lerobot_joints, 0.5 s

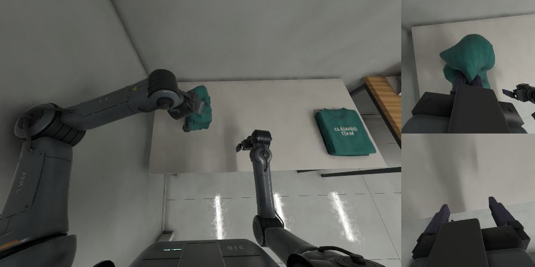R joints -4 1 3 104 5 -100 -9, 409 -279 136, 0 0 -100, 0 -100 0, 94. L joints 82 24 -82 104 -73 -37 140, 561 6 404, 57 -22 -79, -36 -93 0, 15. Torso joints 608. Base. Camera 216 -2 915, 36 -1 -93, -3 -100 0
{"right_j1.pos": -3.7, "right_j2.pos": 0.7, "right_j3.pos": 3.2, "right_j4.pos": 104.0, "right_j5.pos": 5.4, "right_j6.pos": -100.4, "right_j7.pos": -8.5, "right_grip.pos": 100, "left_j1.pos": 82.3, "left_j2.pos": 24.0, "left_j3.pos": -82.0, "left_j4.pos": 104.0, "left_j5.pos": -72.8, "left_j6.pos": -36.6, "left_j7.pos": 139.7, "left_grip.pos": 16, "t1.pos": 607.8, "forward.pos": 0.0, "left.pos": 0.0, "turn_left.pos": 0.0}

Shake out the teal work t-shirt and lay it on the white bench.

{"right_j1.pos": -3.6, "right_j2.pos": 0.8, "right_j3.pos": 2.9, "right_j4.pos": 104.0, "right_j5.pos": 5.5, "right_j6.pos": -100.5, "right_j7.pos": -8.3, "right_grip.pos": 100, "left_j1.pos": 82.8, "left_j2.pos": 24.5, "left_j3.pos": -81.6, "left_j4.pos": 104.6, "left_j5.pos": -72.7, "left_j6.pos": -36.5, "left_j7.pos": 139.7, "left_grip.pos": 9, "t1.pos": 607.5, "forward.pos": 0.0, "left.pos": 0.0, "turn_left.pos": 0.0}
